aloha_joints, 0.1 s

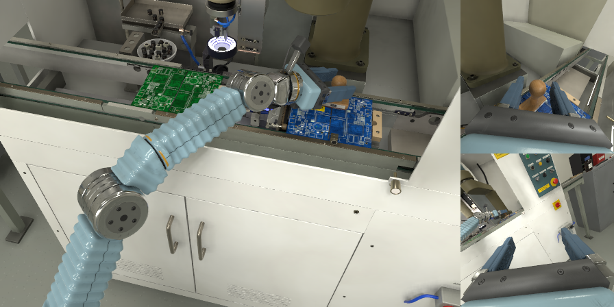R joints -5 -55 -9 137 41 29 129, 314 -252 146, 91 40 -7, 37 -88 -29, 94. L joints -7 29 -12 50 12 28 154, 777 304 189, 96 -10 -26, -10 -99 0, 54. Torso joints 250. Camera 209 -163 760, 35 55 -75, 85 -52 1
[-0.119, 0.512, -0.209, 0.868, 0.202, 0.485, 2.681, 0.57, -0.091, -0.964, -0.149, 2.395, 0.721, 0.509, 2.247, 1.00, 0.250]

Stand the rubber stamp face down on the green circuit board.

[-0.108, 0.576, -0.210, 0.774, 0.210, 0.512, 2.687, 0.57, -0.092, -0.965, -0.149, 2.394, 0.720, 0.509, 2.247, 1.00, 0.250]
